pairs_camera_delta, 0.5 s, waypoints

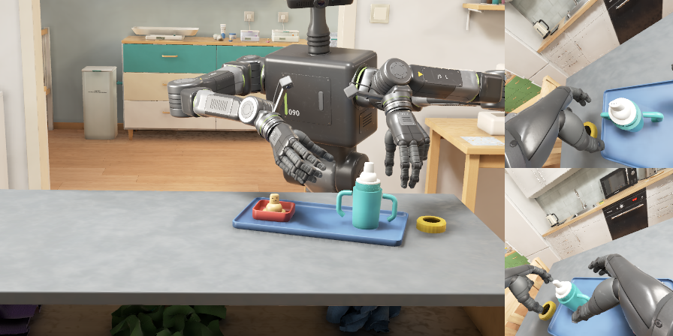R 154 -12 1633, 84 54 -11, -27 24 -93, 92, tips 15 -7 125, 21 100 125, 4 100 125, -13 100 122, -28 101 104. L 312 16 1611, -3 97 25, -25 -25 94, 80, tips 15 1 125, 24 -94 126, 7 -95 126, -9 -40 65, -22 -40 57. Base. Camera 530, 2 -97 -25

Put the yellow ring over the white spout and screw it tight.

R: position x=+37 y=+46 z=+1 rotation rx=-0.1 ry=+0.2 rz=-0.1 grip=-1 thumb thumb_x=+0 thumb_y=+0 thumb_z=+0 index index_x=+0 index_y=+0 index_z=+0 middle middle_x=+0 middle_y=-1 middle_z=+0 ring ring_x=+0 ring_y=+0 ring_z=+0 little little_x=+0 little_y=+0 little_z=+0 | L: position x=+77 y=+70 z=+21 rotation rx=+0.3 ry=-3.7 rz=-1.3 grip=+1 thumb thumb_x=+0 thumb_y=+0 thumb_z=+0 index index_x=+0 index_y=+0 index_z=+0 middle middle_x=+0 middle_y=+0 middle_z=+0 ring ring_x=+0 ring_y=+0 ring_z=+1 little little_x=+1 little_y=+1 little_z=+2 | base forward=+0 left=+0 turn_left=+0.0
